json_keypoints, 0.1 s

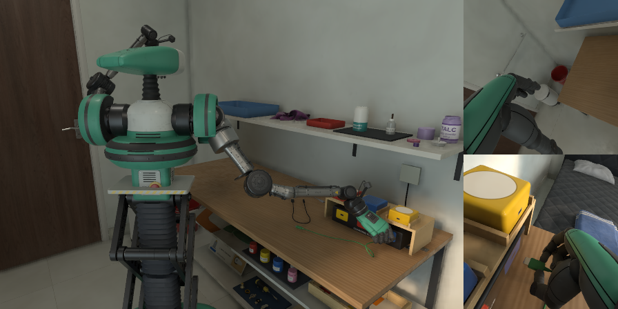R -94 -847 35, 23 -30 -93, -81 -58 -1, 5, tips 17 32 106, 18 60 108, 6 44 67, -10 42 59, -21 41 54. L 484 77 625, 0 0 -100, -100 0 0, 96, tips 15 12 123, 21 -106 124, 4 -106 125, -13 -107 122, -28 -104 102. Base. Camera -1097 -319 636, 97 2 -26, 2 -100 -1
{"right": {"points": [-121.6, -810.5, 146.2, -84.4, -839.8, 35.3, -104.5, -854.2, 35.1], "thumb": [17.5, 32.2, 106.5], "index": [18.1, 59.7, 107.7], "middle": [6.2, 44.0, 66.9], "ring": [-9.8, 41.8, 59.5], "little": [-21.2, 40.8, 54.0]}, "left": {"points": [484.7, 76.7, 745.3, 426.2, 76.8, 625.5, 542.2, 76.8, 625.0], "thumb": [15.0, 12.0, 123.1], "index": [21.1, -105.7, 124.2], "middle": [4.0, -106.2, 125.3], "ring": [-12.5, -106.9, 121.5], "little": [-28.1, -104.4, 102.2]}, "base": [0.0, 0.0, 0.000]}

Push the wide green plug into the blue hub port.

{"right": {"points": [-115.3, -821.0, 146.4, -79.0, -852.4, 35.8, -97.4, -865.5, 35.8], "thumb": [16.7, 32.7, 105.1], "index": [18.4, 56.6, 106.1], "middle": [6.2, 44.2, 66.5], "ring": [-9.9, 41.8, 58.8], "little": [-20.9, 40.8, 53.5]}, "left": {"points": [484.7, 76.9, 745.2, 426.2, 77.0, 625.5, 542.2, 77.0, 625.0]}, "base": [-0.1, 0.0, 0.000]}
